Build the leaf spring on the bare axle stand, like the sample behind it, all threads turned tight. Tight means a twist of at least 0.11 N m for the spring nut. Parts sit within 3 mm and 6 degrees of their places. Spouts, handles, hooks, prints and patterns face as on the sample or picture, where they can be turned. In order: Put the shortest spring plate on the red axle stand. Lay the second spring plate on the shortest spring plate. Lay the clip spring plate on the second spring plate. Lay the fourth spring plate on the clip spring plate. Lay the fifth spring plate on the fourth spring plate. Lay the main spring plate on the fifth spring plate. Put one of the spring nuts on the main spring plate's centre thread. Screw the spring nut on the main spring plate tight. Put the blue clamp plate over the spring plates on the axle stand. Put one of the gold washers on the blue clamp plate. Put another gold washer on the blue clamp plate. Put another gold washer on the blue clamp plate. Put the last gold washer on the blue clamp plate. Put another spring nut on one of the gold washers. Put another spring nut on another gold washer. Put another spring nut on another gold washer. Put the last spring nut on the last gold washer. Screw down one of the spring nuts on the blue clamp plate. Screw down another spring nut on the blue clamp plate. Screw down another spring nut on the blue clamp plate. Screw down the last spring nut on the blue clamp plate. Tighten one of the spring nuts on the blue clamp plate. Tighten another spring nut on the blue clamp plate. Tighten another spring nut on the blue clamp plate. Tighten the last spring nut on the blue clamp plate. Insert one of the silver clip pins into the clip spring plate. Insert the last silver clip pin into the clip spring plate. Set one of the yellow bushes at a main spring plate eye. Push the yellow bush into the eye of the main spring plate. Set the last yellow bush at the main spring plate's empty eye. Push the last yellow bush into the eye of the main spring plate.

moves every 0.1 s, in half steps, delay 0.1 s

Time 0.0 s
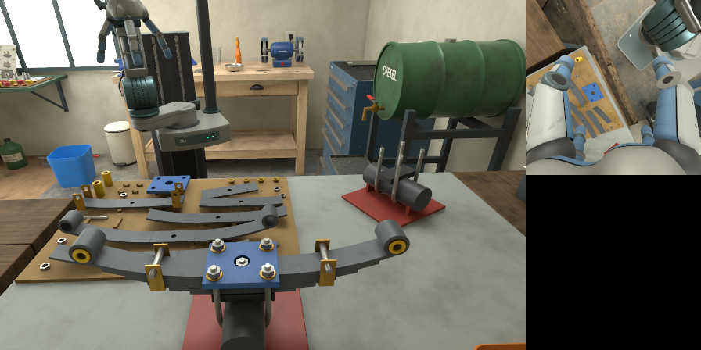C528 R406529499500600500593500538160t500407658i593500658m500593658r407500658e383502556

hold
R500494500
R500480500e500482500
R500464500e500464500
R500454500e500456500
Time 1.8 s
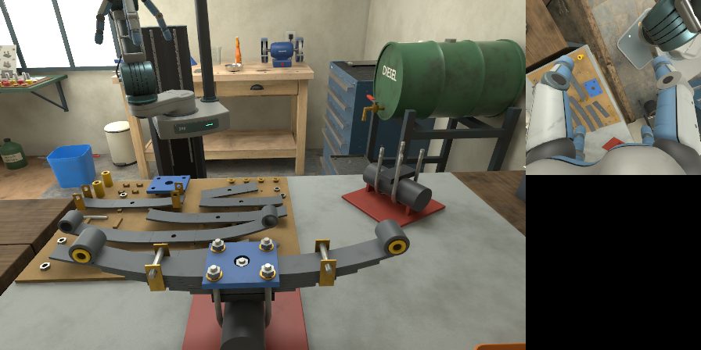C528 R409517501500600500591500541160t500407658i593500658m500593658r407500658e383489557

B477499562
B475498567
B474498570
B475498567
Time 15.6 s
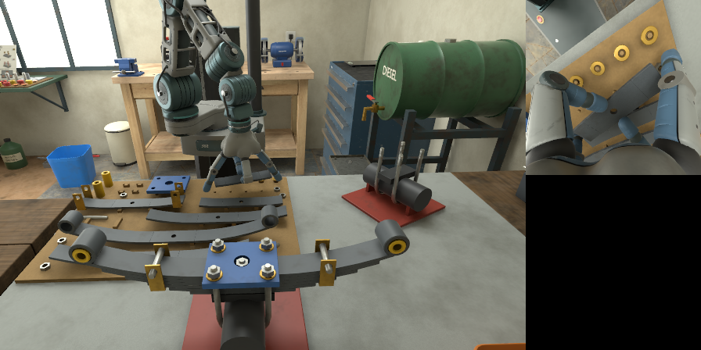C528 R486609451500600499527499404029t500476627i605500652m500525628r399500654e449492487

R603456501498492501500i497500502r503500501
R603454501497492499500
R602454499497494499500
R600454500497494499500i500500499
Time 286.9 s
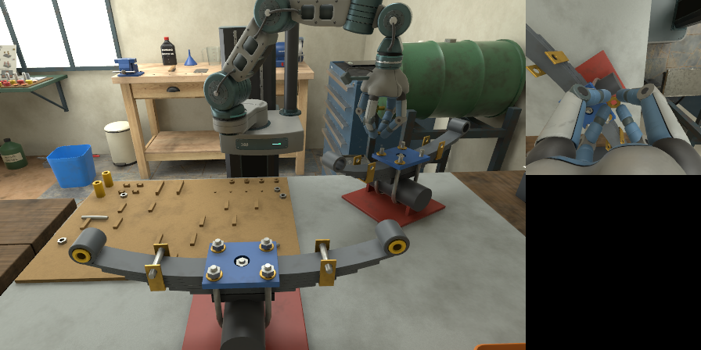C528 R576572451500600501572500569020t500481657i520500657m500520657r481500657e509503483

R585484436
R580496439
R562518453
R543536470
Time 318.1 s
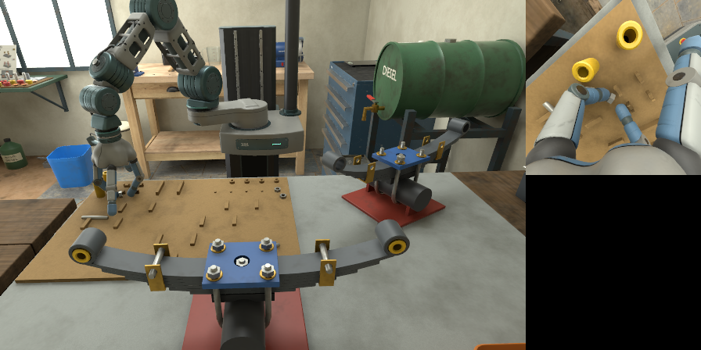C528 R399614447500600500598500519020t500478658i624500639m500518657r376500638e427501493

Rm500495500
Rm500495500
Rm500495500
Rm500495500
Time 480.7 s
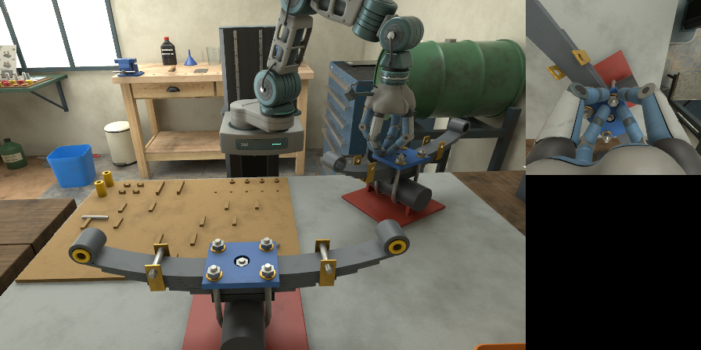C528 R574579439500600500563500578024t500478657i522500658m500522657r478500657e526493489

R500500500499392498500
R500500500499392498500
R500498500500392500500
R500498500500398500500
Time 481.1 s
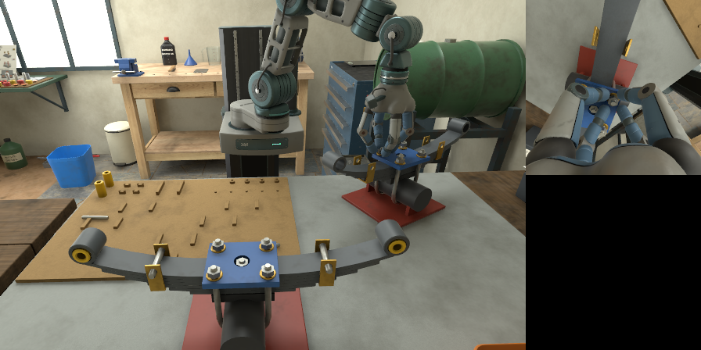C528 R574579439500600500488500599024t500478657i522500658m500522657r478500657e524493487

R499500498500436500500
R499500498500476500500
hold
hold
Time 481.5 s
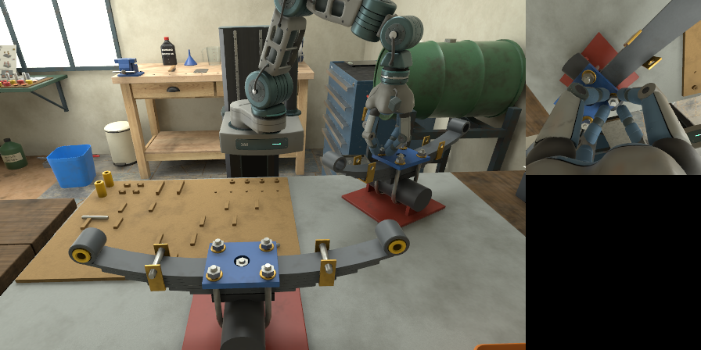C528 R574579439500600500450500587024t500478657i522500658m500522657r478500657e522494485

hold
hold
hold
R500502500
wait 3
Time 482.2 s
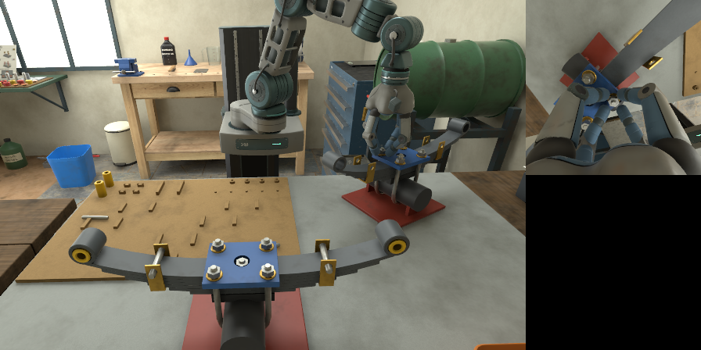C528 R574579439500600500451500587024t500478657i522500658m500522657r478500657e523494485

R498500501500504500500t500504500i495500500m500495500r505500500
R498500501500510500500
R500498500500526500500t500504500i495500500m500495500r505500500e505498508
R500498500500544500500t500504500i495500500m500495500r505500500
R500500500500572500500t500501500i499500499m500499499r501500499
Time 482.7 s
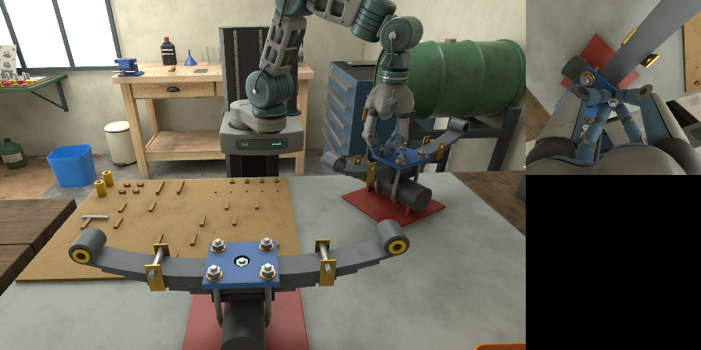C528 R574579439500600500459500591017t500482657i518500658m500518658r482500658e523494486

R500500500500596500500t500503498i493500496m500493496r506500496
R500502500500606500500t500507496i488500493m500488493r511500494
R500500500500610500500t500509495i485500492m500484492r515500492
R500500500500610500500r513500493
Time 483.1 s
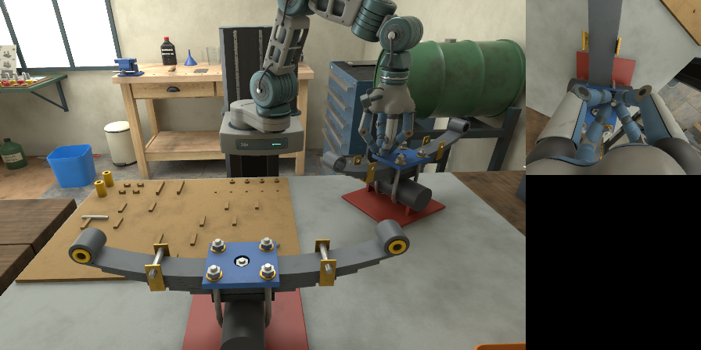C528 R574579439500600500522500598014t500483657i516500657m500516657r484500656e525493488

R500500500500610500500m500486493
R500500500501610502500i487500494r512500494
R500500500501610502500e519500514
R500500500500610500500
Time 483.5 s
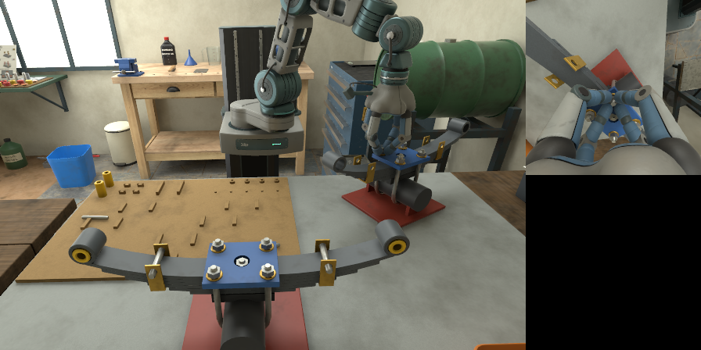C528 R574579439500600500591500541013t500483656i516500657m500516657r485500656e528493490

R498500501500610500500
R498500501500610500500
R500500500501610502500
R501500502500610500500
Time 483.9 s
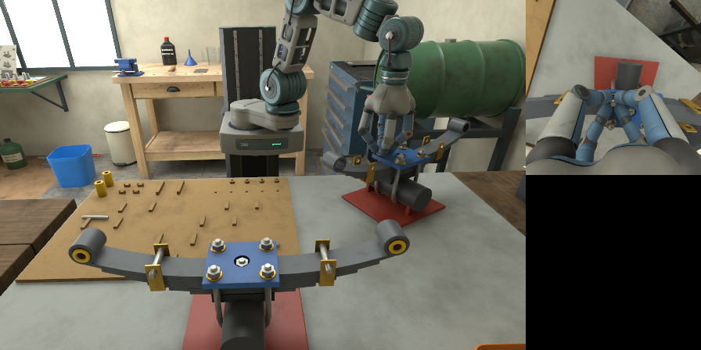C528 R574579439500600500596500472013t500483656i515500657m500516657r485500656e530493492

R499500503500610500500
R499500503500610500500
R500500500500610500500
R500500500500610500500
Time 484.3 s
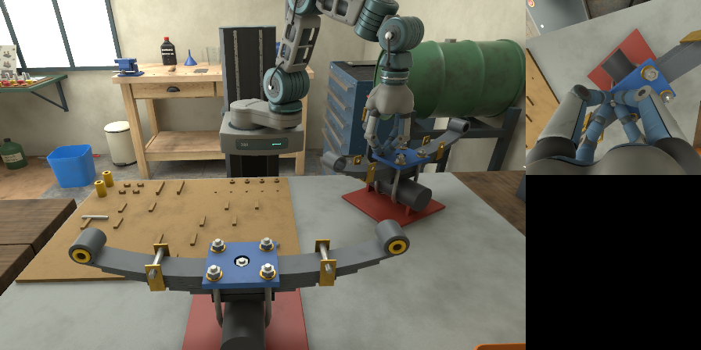C528 R574579439500600500545500411013t500484656i515500657m500516657r485500656e532493494

R501500502502610499500
R501500502502610499500
R501500502500610500500
R501500502500610500500
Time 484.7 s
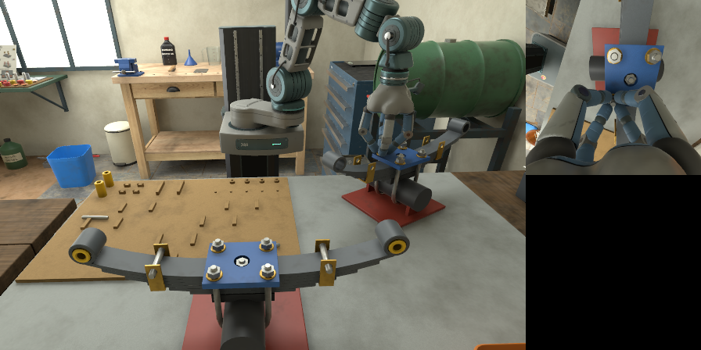C528 R574579439500600501465501406013t500484656i515500657m500516657r485500656e534494496

R501500502500610500500e515506512
R501500502500610500500
R501500502500610500500
R501500502500608500500
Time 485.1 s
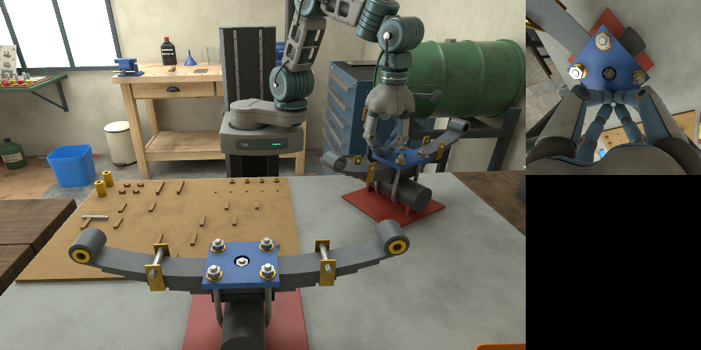C528 R574579439500600500408500462013t500484656i516500657m500516657r485500656e537495498

R501500502500610500500
R503500501500610500500
R502500499500602500500
R500500500500564500500
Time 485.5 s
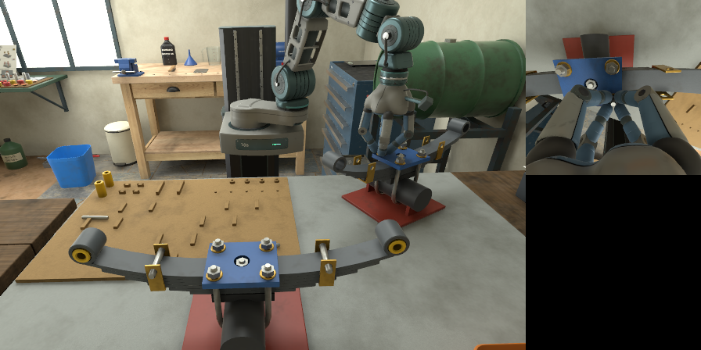C528 R574579439500600500413500549013t500484656i516500657m500516657r485500656e538496499

R500500500500524500500
hold
Rt500505498i492500496m500490495r507500497
Rt500503499i494500497m500492497r505500498
Rt500501499i498500499m500497499r502500499
R502500499500498500500t500499500i501500500m500501500r499500500
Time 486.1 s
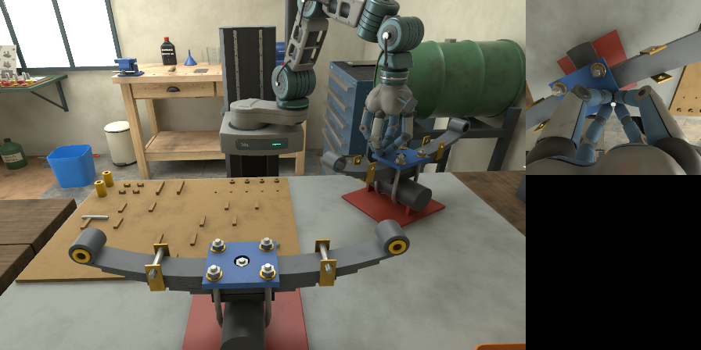C528 R574579439500600500424500565014t500483657i516500657m500516657r484500657e539496499

R502500499500492500500t500497500i503500500m500503500r497500500
R500502500500484500500
R500502500500468500500
R500500500500450500500t500500499
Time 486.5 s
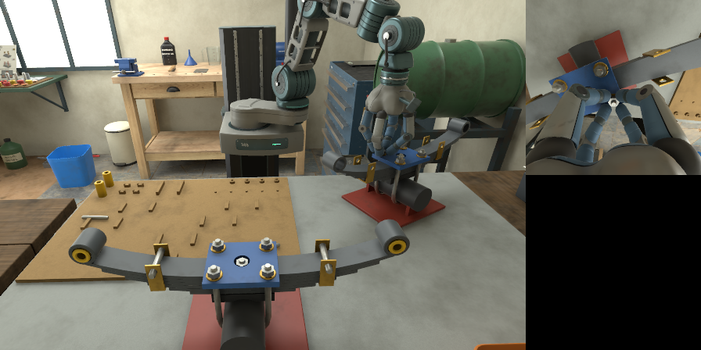C528 R574580439500600500418500558019t500480657i519500657m500519657r482500657e539496499

R500498500500424500500t500501500
R500498500500402500500
R500500500500392500500
R498500501500390500500t500499500i502500500m500502500r498500500e496498498
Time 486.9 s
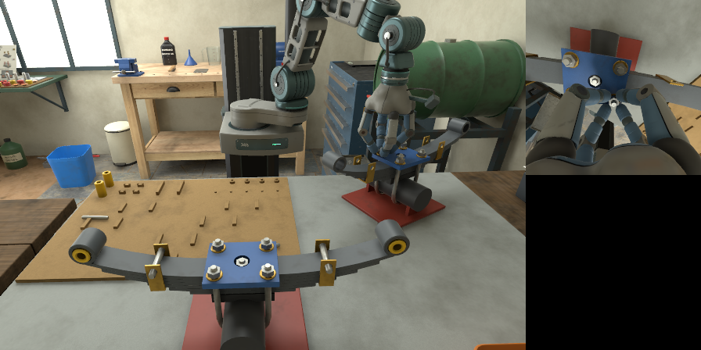C528 R574579439500600500400500501019t500481656i519500657m500519657r481500657e538495498

R500500500500390500500
R500500500500390500500
R499500498500390500500t500499501m500501500
R499498498502390499500t500498501i501500500m500501500r499500500
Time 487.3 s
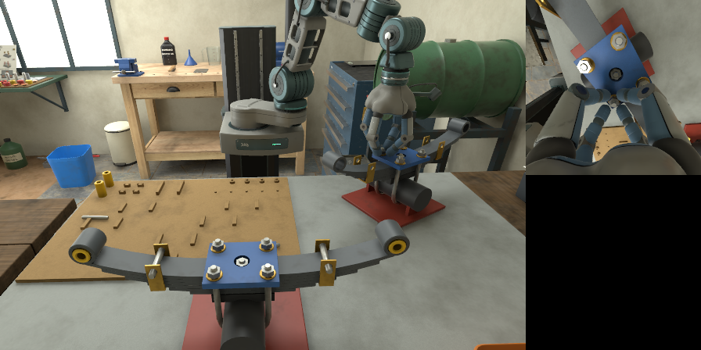C528 R574579439500600500431500428022t500480656i521500657m500521657r480500657e536494497

R500498500502390499500
R500500500500390500500
R500500500499390498500
R498500501500392500500r499500500
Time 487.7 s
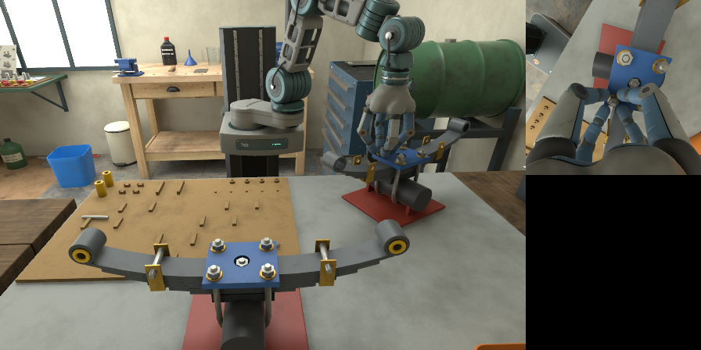C528 R574579439500600500516500401024t500478657i522500657m500522657r479500657e533494495

R498500501500392500500
R500500500500390500500e494498494
R500500500500390500500
R500500500500390500500
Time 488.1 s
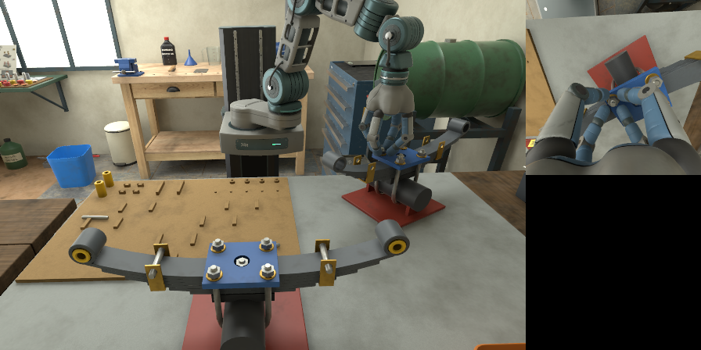C528 R574579439500600500576500435024t500478657i522500657m500522657r478500657e531493494

R499500498500390500500
R499500498500398500500
R501498502500436500500
R499500503500476500500
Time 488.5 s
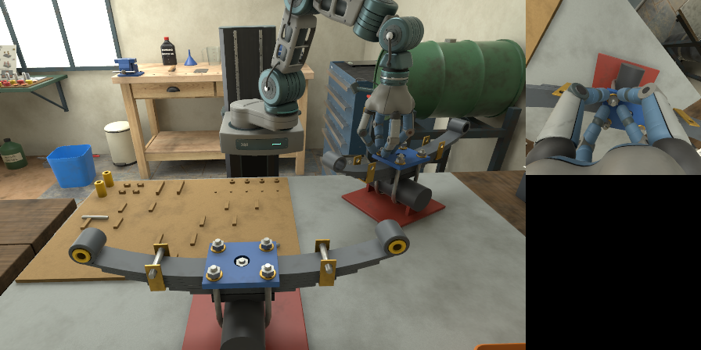C528 R574579439500600500600500505024t500478657i522500657m500522657r478500657e529493491

hold
R500500500
Rt500505500i495500500m500495500r504500500
R500498500500504500500
R500500500500510500500t500505500m500495500
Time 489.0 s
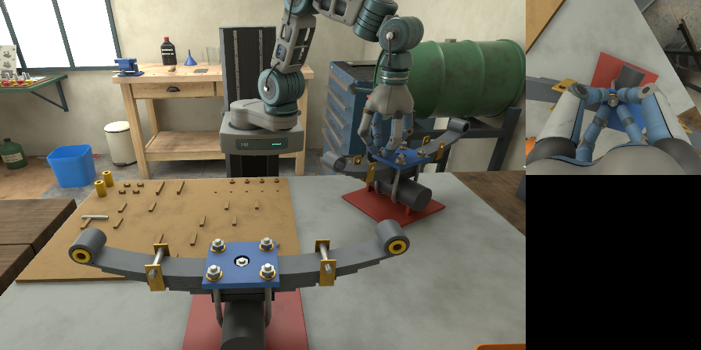C528 R574579439500600500600500510023t500479657i521500657m500521658r478500657e529493491

R500500500500526500500t500501500i495500500m500495500r504500500
R500500500500544500500m500499500r504500501
R500500500500568500500t500499500
R499500498500590500500t500505498i495500497m500494497r504500497
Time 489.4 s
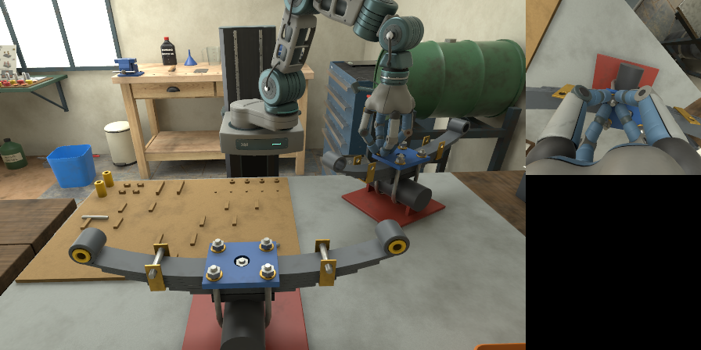C528 R574579439500600500600500491016t500482658i516500658m500517658r482500658e529493492

R500502500500600500500t500509496i489500494m500488494r510500494
R498502501500602500500t500511494i485500491m500484491r514500491
R498500501502602499500t500510495m500485492
R500500500502602499500e516504511
